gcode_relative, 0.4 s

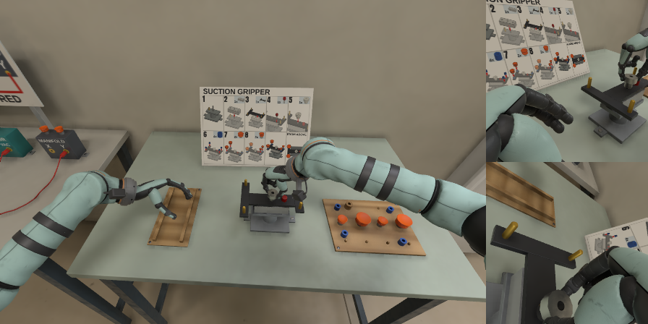R 509 -56 129, 0 -2 -100, 59 81 -1, 11, tips 12 23 104, 13 57 105, 5 36 58. L 439 187 151, -26 -72 -65, -94 34 0, 55, tips 12 -6 105, 18 -73 106, 3 -73 106. Base. Camera 98 5 626, 73 4 -68, 6 -100 0

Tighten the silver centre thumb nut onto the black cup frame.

T1 G91 G1 X0.2 Y0.4 Z-0.1 A0.4 B0.0 C-47.8 S0.0
T1 M100 (thumb) -0.4 -17.5 7.7
T1 M100 (index) -3.0 17.3 8.5
T1 M100 (middle) 0.1 0.0 -2.3
